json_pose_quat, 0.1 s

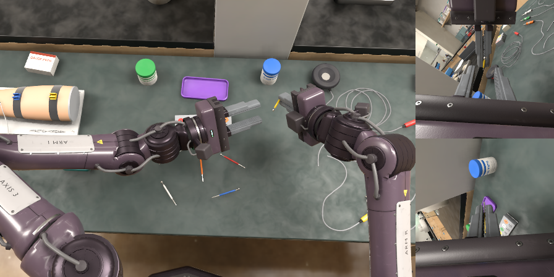R 579 254 142, 19 73 -66, -22 -62 -75, 3. L 505 276 149, 92 -38 -6, -27 -53 -80, 30. Camera 194 93 945, 23 25 -94, 73 -68 0
{"right": {"position": [0.579, 0.254, 0.142], "rotation": [0.412, -0.899, 0.141, -0.039], "gripper": 0.003}, "left": {"position": [0.505, 0.276, 0.149], "rotation": [0.185, -0.576, 0.448, -0.658], "gripper": 0.030}}

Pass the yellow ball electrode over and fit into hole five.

{"right": {"gripper": 0.000}, "left": {"position": [0.509, 0.276, 0.149], "rotation": [0.184, -0.577, 0.447, -0.658]}}
